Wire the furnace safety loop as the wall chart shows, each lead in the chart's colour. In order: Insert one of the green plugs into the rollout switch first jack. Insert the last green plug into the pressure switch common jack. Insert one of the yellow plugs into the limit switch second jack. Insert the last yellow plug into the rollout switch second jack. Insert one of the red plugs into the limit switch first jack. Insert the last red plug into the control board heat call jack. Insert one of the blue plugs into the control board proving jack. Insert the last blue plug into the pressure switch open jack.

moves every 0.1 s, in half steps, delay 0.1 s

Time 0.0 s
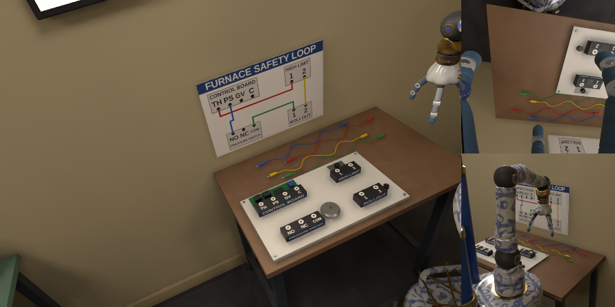C539 R637661465501600500400501502142t500418647i571541647m429541647e675575397

hold
B500502502
B501508507
B501516513
B502525520
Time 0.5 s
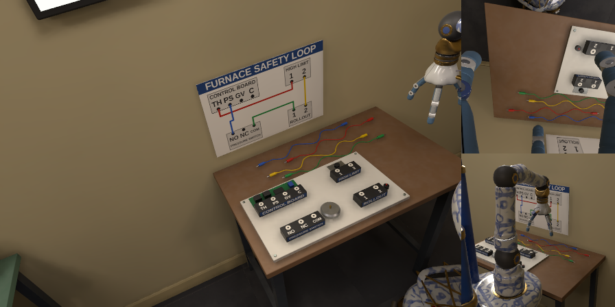C539 R634660465500600500400500501142t500418647i571541647m429541647e674575397

B502532526
B502538531
B502543535
B502547539
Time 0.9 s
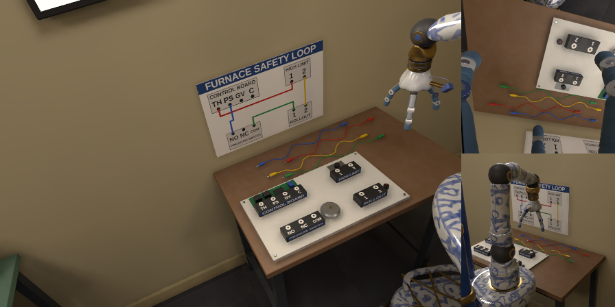C539 R613661462501600500400501493142t500418647i571541647m429541647e660575397

B502550541
B502552543
B502552542
B502550541
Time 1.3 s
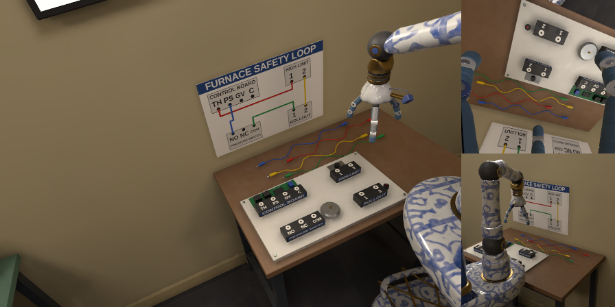C539 R581661454501600500402501481142t500418647i571541647m429541647e636575396

B502547539
B503544536
B503540532
B502533527
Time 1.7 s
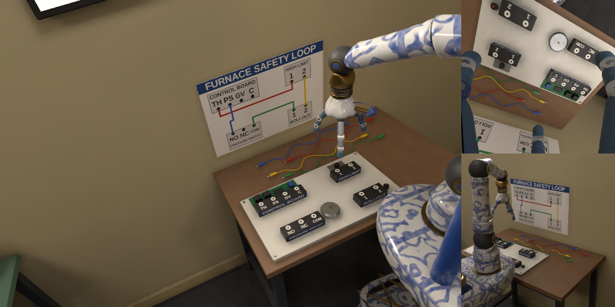C539 R553661443501600500405501470142t500418647i571541647m429541647e614575392

B501526522
B501518515
B501509508
hold
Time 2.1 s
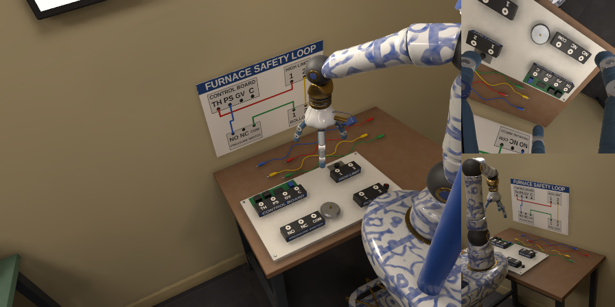C539 R540661437501600500406501465142t500418647i571541647m429541647e601575388

hold
hold
hold
hold
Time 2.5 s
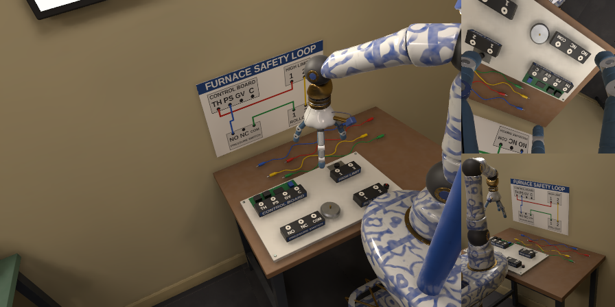C539 R540661437501600500406501465142t500418647i571541647m429541647e601575388

hold
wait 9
R518510517501500498500t500505500i495497500m505497500
R534522536502500496500t500511500i491495500m509495500
R544528544503500495500t500511500i490494500m510494500
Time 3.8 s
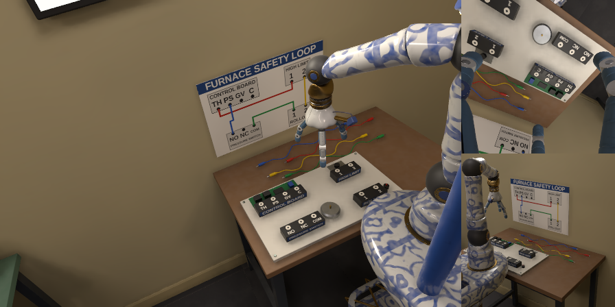C539 R542662439501600501406502465140t500422647i567539647m433539647e601575388

R545528545503500493500t500509499i491495499m509495499
R545528545503500493500t500507500i491495500m509495500
R547528546504500491500t500505500i490494500m510494500
R545528545504500491500t500506500i490494500m510494500
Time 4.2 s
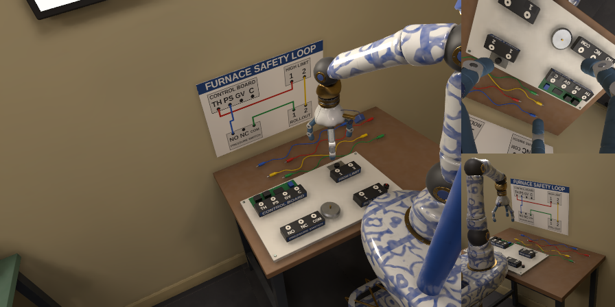C539 R552668449506600502407506465113t500434647i555532647m445532647e600576391

R545528545504500491500t500507500i490494500m510494500
R545528545505500489500t500508500i490494500m510494500
R545528545505500489500t500508500i490494499m510494499
R544528544505500489500t500508500i490494494m510494494
